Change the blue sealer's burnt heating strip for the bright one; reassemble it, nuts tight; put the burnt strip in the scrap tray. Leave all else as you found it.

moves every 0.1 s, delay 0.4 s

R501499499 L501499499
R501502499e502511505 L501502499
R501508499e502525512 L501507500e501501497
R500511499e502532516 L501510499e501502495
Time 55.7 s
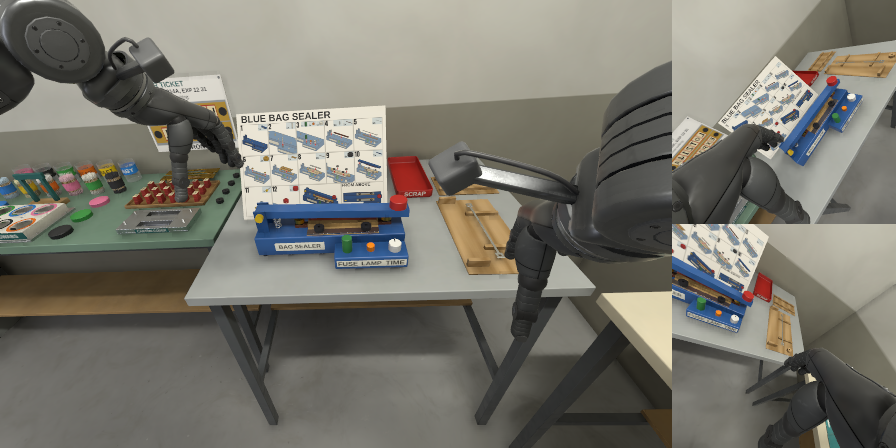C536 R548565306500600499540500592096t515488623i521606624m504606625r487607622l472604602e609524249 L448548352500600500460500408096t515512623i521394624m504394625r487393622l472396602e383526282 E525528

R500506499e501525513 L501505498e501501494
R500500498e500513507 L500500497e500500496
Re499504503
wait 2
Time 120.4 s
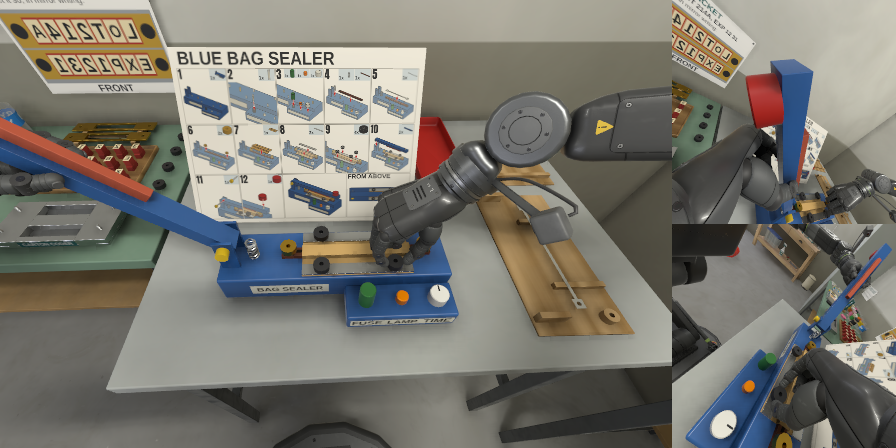C550 R524590309501600500405501468009t516530624i515564626m507544572r490540564l479539558e609521286 L428551311598517506506500400016t515476624i515434626m506455562r490457555l478459551e366551208 E496540

R501499499500437500500m500500497r500500497l500500498e452499523
R501500499500437499500e453493517
R501500499501437499500t499510498m500500497r500501498l500501498
R501500499501437499500e464489506
R501500499501438499500e466476498
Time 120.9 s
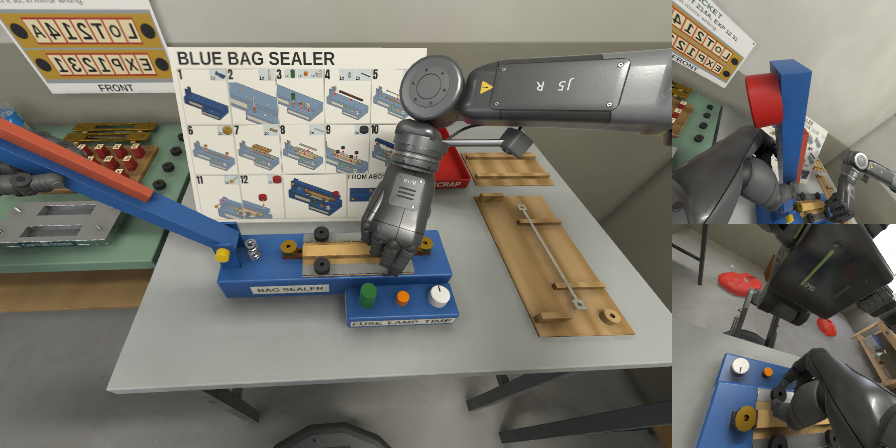C550 R524590309499600500488500401008t516530624i515564625m507544568r490540560l479539555e588525301 L428551311598517506506500400016t515476624i515434626m506455562r490457555l478459551e366551208 E496540

R501499499501438499500m500501498r499501499l500501499e471465490
R502499499501437500500
R502500499500437500500
R502500499500437500500r500501499l500501499
R501500499501437500500
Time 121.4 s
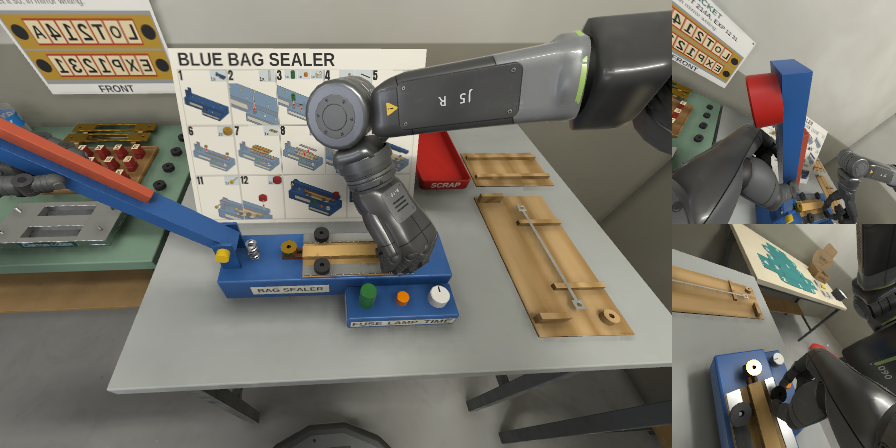C550 R524590309500600500584500445008t516531624i516564625m507544564r490541558l479540552e570516302 L428551311598517506506500400016t515476624i515434626m506455562r490457555l478459551e366551208 E496540

R501500499501437500500e526495491
R501499499501437500500
R501500498500438500500
R501500498500438500500e558510480
R501499498500439500500
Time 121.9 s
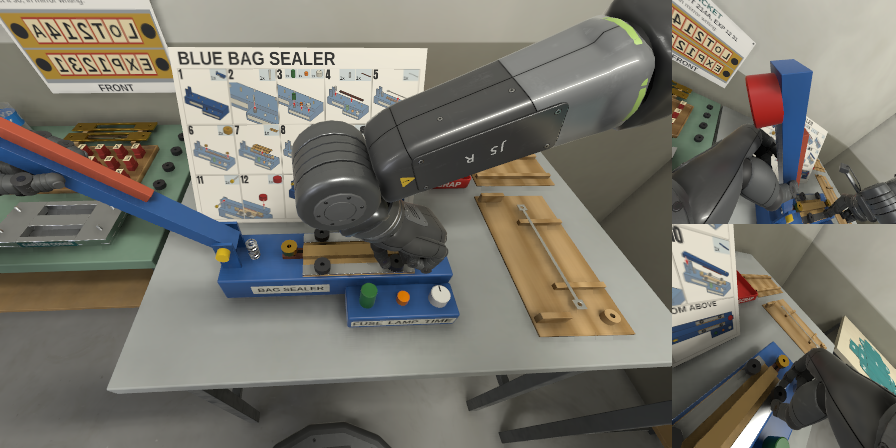C550 R525590309500600500585500553009t516530624i516563625m507545563r490542556l478542551e577512299 L428551311598517506506500400016t515476624i515434626m506455562r490457555l478459551e366551208 E496540

R501499498500443500500e561521470 Lt502485497
R501500498500446501500
R501500498500451501500
R501500499500457501500e531517476
R501500499500461501500
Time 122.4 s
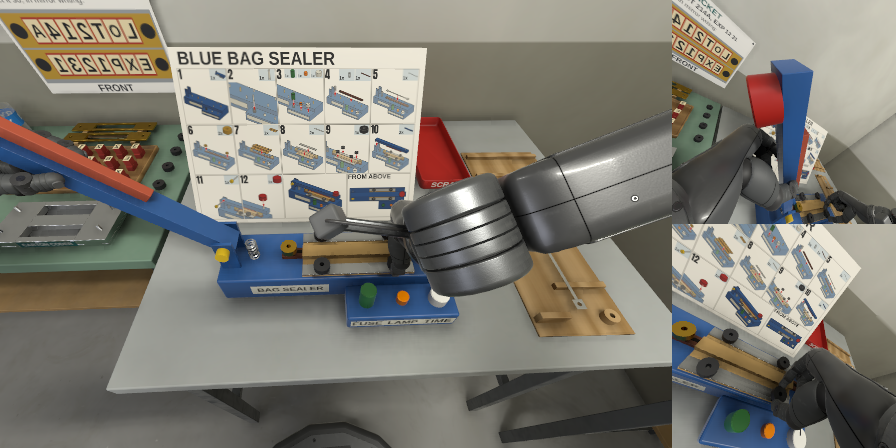C550 R525590309501600500502500600009t515530624i515564625m507545563r490542556l478542551e599516291 L428551311598517506506500400016t515476624i515434626m506455562r490457555l478459551e366551208 E496540

R501499499500473501500
R501499499500488501500t501506498i501491497r500501499
Rt501503499i500494498m500500501r500501500
Ri501494498m500499502r500500502l501499502
Ri501495499m500500502l500499501
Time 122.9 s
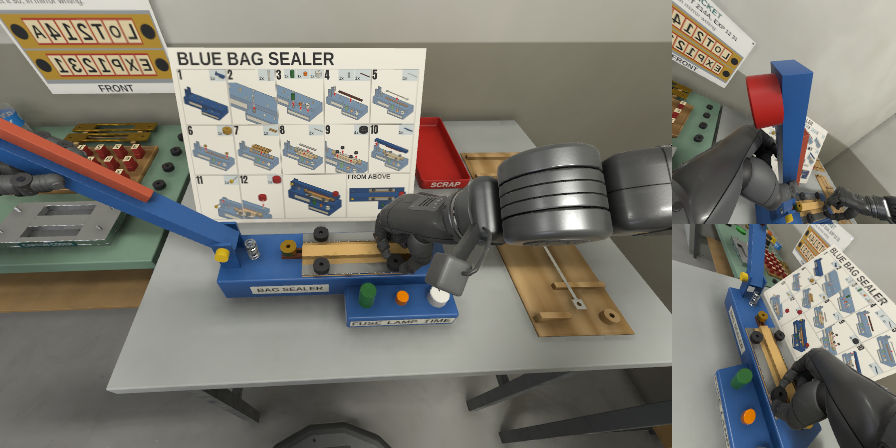C550 R524590309501600500427501568009t515530624i515564625m507545563r490542556l478542551e619526279 L428551311598517506506500400016t515476624i515434626m506455562r490457555l478459551e366551208 E496540

R501499499t500502500i500498500m499500500r500499500
R501498499500501500500t499500500i499500500m500501499r500500498l500501499
R501498499500513500500t500499500i500501500l500501499
R501499499500529500500t500498500i500501500
R501499499500539500500t500497500i500502500m500500499
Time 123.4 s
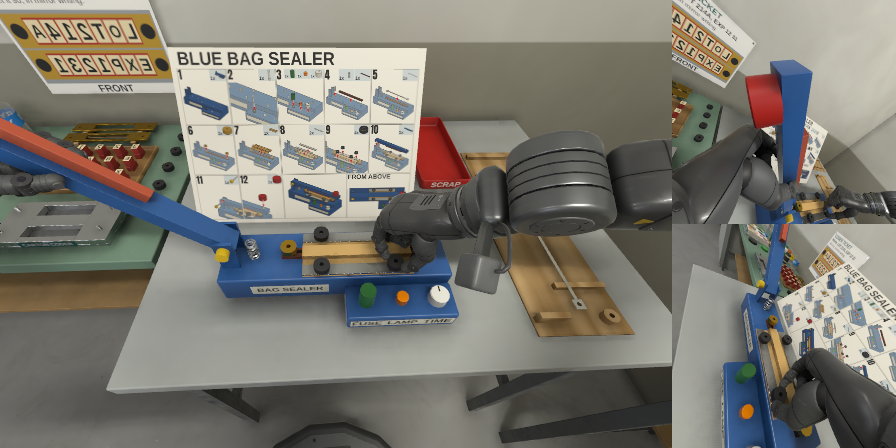C550 R524590309500600500420500560010t515530624i515564625m507545564r490542558l478541552e620527278 L428551311598517506506500400016t515476624i515434626m506455562r490457555l478459551e366551208 E496540

R501499499500545500500t500496500i500503500
R500499500500549500500i500503499
R500500500500554500500e444475533
R500500500500558500500i500501500m500499505r500500503l500500501
R501499500500561499500m500499506r500499504l501497503e434480526
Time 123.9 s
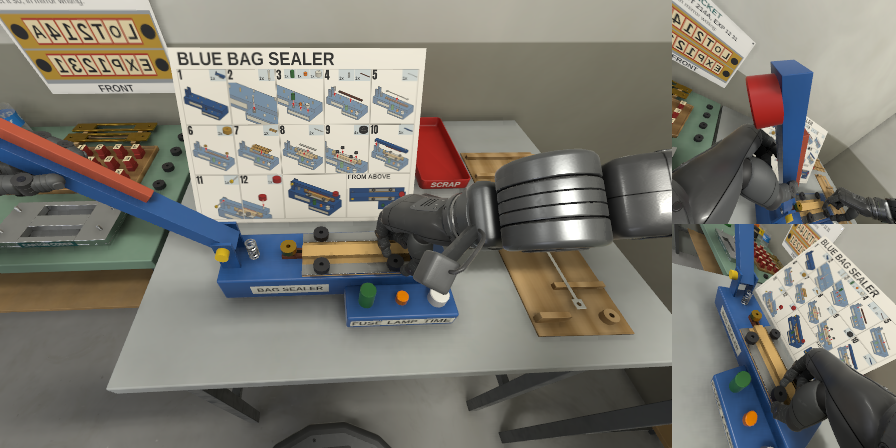C550 R525590309500600500451500587015t515527624i515568626m507545563r490542556l478542551e613523284 L428551311598517506506500400016t515476624i515434626m506455562r490457555l478459551e366551208 E496540

R501499499500563499500m500500506r500498508l501498506
R501499499500563500500m499500506r500499506l501499503e446488512
R501500498499564500500m499499505l500500502e454482503
R502499499499563500500r500500502l500500502
R501499499500563500500m500500502r500500502e477500504
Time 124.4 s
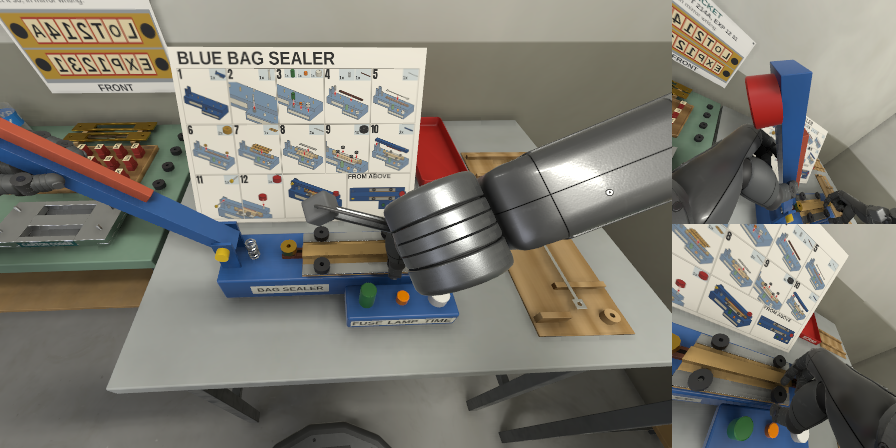C550 R525590309500600500538500593017t515525624i515570625m507544566r490542558l478541552e589514296 L428551311598517506506500400016t515476624i515434626m506455562r490457555l478459551e366551208 E496540

R501500499500562500500m500500502
R501499500500562500500l500500502
R502499499500562500500e508507503
R501499499500562501500l501500501
R501499498500561501500l501499501
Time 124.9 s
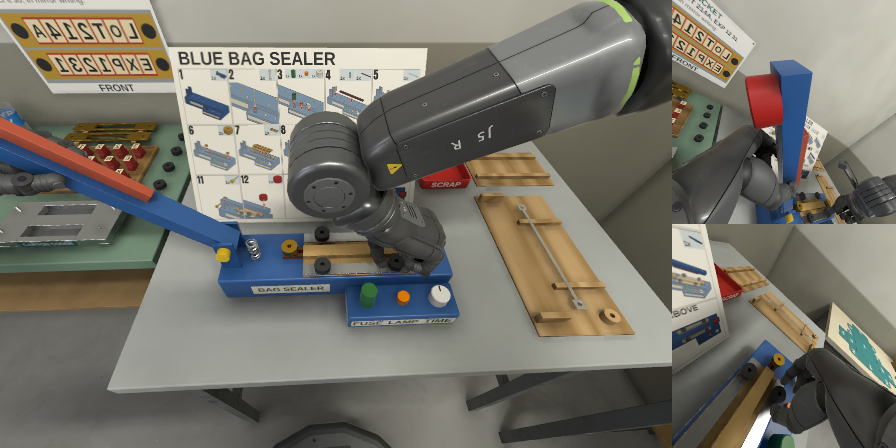C550 R525590309500600500600500494017t515525624i515570625m506543573r490540565l478540558e568510300 L428551311598517506506500400016t515476624i515434626m506455562r490457555l478459551e367551208 E496540

R501500499500561501500
R502499499500562500500
R502499499500563500500e544504486
R501499499500561501500e552510482
R501499499501561501500e553510477
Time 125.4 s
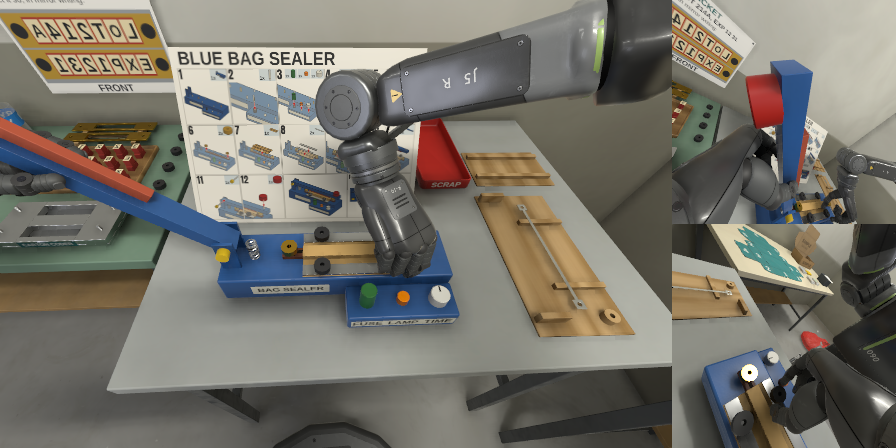C550 R525590309500600500538500408017t515525624i515570625m506543574r490540566l479539560e577514300 L428551311598517506506500400016t515476624i515434626m506455562r490457555l478459551e366551208 E496540

R501498499501562501500e550506471
R501498498501562501500
R500499497500557501500
R500498498500546501500
R500499499500537501500
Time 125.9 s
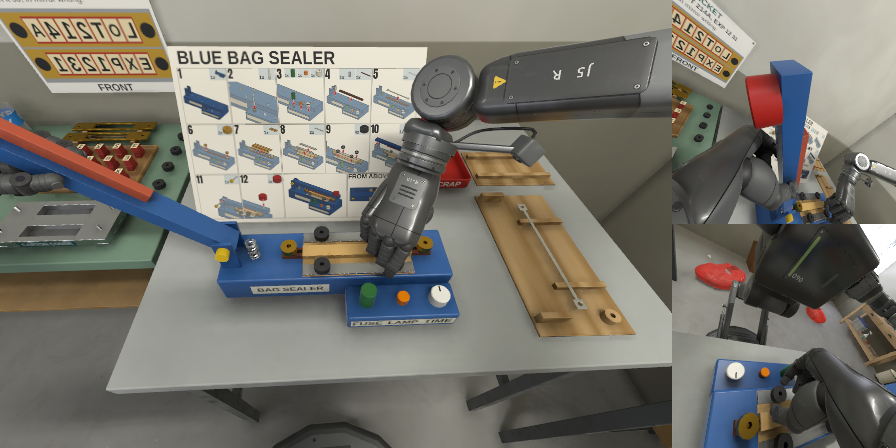C550 R525590309501600500442501419017t515525624i515570625m506543574r490540566l479539560e597517293 L428551311598517506506500400016t515476624i515434626m506455562r490457555l478459551e366551208 E496540

R501499499501533500500e495472479 Lt503485496
R501498498501523500500
R500498498500510501500
hold
hold
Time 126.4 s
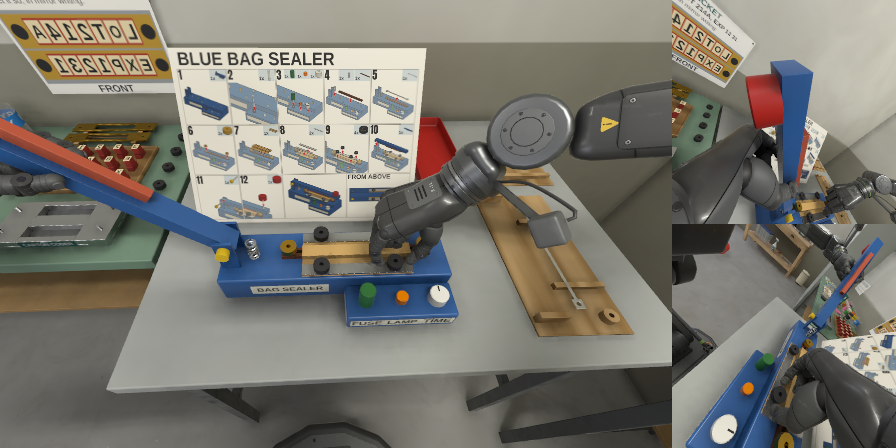C550 R524590309500600500400500504017t515525624i515570625m506543574r490540566l479539560e608506276 L428551311598517506506500400016t515476624i515434626m506455562r490457555l478459551e366551208 E496540

hold
hold
Rt501504500i500496500
R501500500t501505500i500495500e501502501
Ri500494500e503504502
